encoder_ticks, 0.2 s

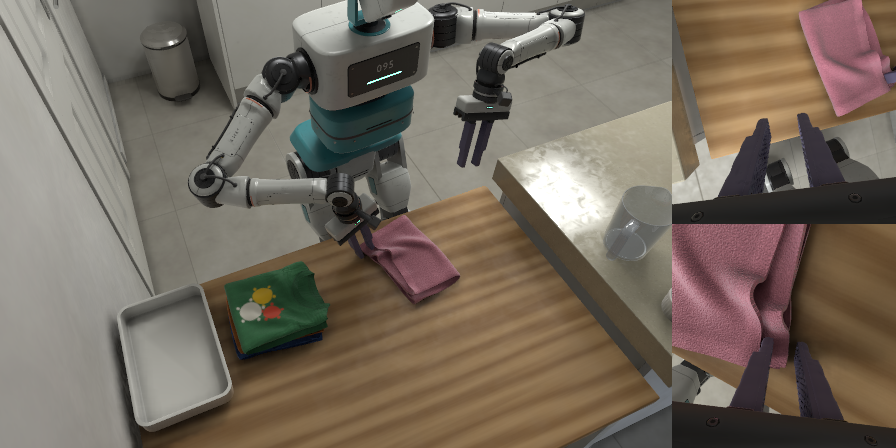R joints 52 58 -64 122 -105 81 48, 381 -185 823, 4 24 -97, 18 -96 -23, 25. L joints 99 53 -83 132 -87 80 72, 377 120 992, 22 -26 -94, -18 -96 22, 31. Torso joints 337. Base. Camera 1084 -624 1952, -56 28 -78, 48 88 -2
2643,2704,1323,3433,858,2973,2599,25,3170,2647,1108,3547,1063,2959,2863,31,337,0,0,2048

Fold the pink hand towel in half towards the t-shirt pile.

2641,2703,1321,3432,854,2970,2599,21,3170,2647,1108,3547,1063,2959,2863,31,337,0,0,2048
